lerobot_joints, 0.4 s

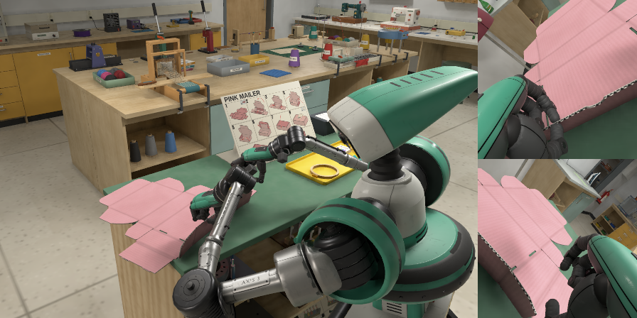R joints 47 51 -29 126 43 -72 28, 543 -160 92, 28 7 -96, 89 35 28, 25, tips 15 19 108, 16 74 108, 6 44 72, -10 40 64, -21 39 58. L joints 69 33 -59 118 30 -100 70, 523 68 51, 8 -1 -100, -99 -12 -8, 0, tips 17 -40 106, 19 -55 107, 6 -44 63, -10 -43 57, -22 -42 52. Torso joints 193. Base. Camera -133 835 734, 52 -74 -43, -82 -58 0
{"right_j1.pos": 47.1, "right_j2.pos": 51.1, "right_j3.pos": -28.9, "right_j4.pos": 125.5, "right_j5.pos": 43.5, "right_j6.pos": -71.6, "right_j7.pos": 28.1, "right_grip.pos": 26, "right_thumb_x.pos": 15.4, "right_thumb_y.pos": 19.2, "right_thumb_z.pos": 108.3, "right_index_x.pos": 16.3, "right_index_y.pos": 74.2, "right_index_z.pos": 108.1, "right_middle_x.pos": 6.3, "right_middle_y.pos": 43.6, "right_middle_z.pos": 72.1, "right_ring_x.pos": -9.9, "right_ring_y.pos": 40.2, "right_ring_z.pos": 64.0, "right_little_x.pos": -21.4, "right_little_y.pos": 39.2, "right_little_z.pos": 58.2, "left_j1.pos": 69.2, "left_j2.pos": 33.5, "left_j3.pos": -59.3, "left_j4.pos": 118.4, "left_j5.pos": 29.8, "left_j6.pos": -99.8, "left_j7.pos": 69.5, "left_grip.pos": 0, "left_thumb_x.pos": 17.1, "left_thumb_y.pos": -39.7, "left_thumb_z.pos": 106.0, "left_index_x.pos": 18.9, "left_index_y.pos": -54.6, "left_index_z.pos": 106.6, "left_middle_x.pos": 6.4, "left_middle_y.pos": -44.4, "left_middle_z.pos": 63.3, "left_ring_x.pos": -9.8, "left_ring_y.pos": -43.2, "left_ring_z.pos": 56.6, "left_little_x.pos": -22.0, "left_little_y.pos": -41.7, "left_little_z.pos": 51.5, "t1.pos": 193.0, "forward.pos": 0.0, "left.pos": 0.0, "turn_left.pos": 0.0}

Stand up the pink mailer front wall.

{"right_j1.pos": 45.5, "right_j2.pos": 49.8, "right_j3.pos": -29.9, "right_j4.pos": 129.7, "right_j5.pos": 35.7, "right_j6.pos": -75.4, "right_j7.pos": 37.1, "right_grip.pos": 30, "right_thumb_x.pos": 16.4, "right_thumb_y.pos": 16.2, "right_thumb_z.pos": 106.3, "right_index_x.pos": 16.3, "right_index_y.pos": 77.2, "right_index_z.pos": 107.1, "right_middle_x.pos": 6.3, "right_middle_y.pos": 43.6, "right_middle_z.pos": 74.1, "right_ring_x.pos": -9.9, "right_ring_y.pos": 40.2, "right_ring_z.pos": 66.0, "right_little_x.pos": -21.4, "right_little_y.pos": 39.3, "right_little_z.pos": 59.2, "left_j1.pos": 68.5, "left_j2.pos": 34.1, "left_j3.pos": -59.1, "left_j4.pos": 120.2, "left_j5.pos": 29.9, "left_j6.pos": -101.7, "left_j7.pos": 70.9, "left_grip.pos": 0, "left_thumb_x.pos": 20.5, "left_thumb_y.pos": -55.2, "left_thumb_z.pos": 96.6, "left_index_x.pos": 22.5, "left_index_y.pos": -40.6, "left_index_z.pos": 97.5, "left_middle_x.pos": 6.4, "left_middle_y.pos": -44.4, "left_middle_z.pos": 63.3, "left_ring_x.pos": -9.9, "left_ring_y.pos": -42.5, "left_ring_z.pos": 57.1, "left_little_x.pos": -21.6, "left_little_y.pos": -41.8, "left_little_z.pos": 51.6, "t1.pos": 192.9, "forward.pos": 0.0, "left.pos": 0.0, "turn_left.pos": 0.0}
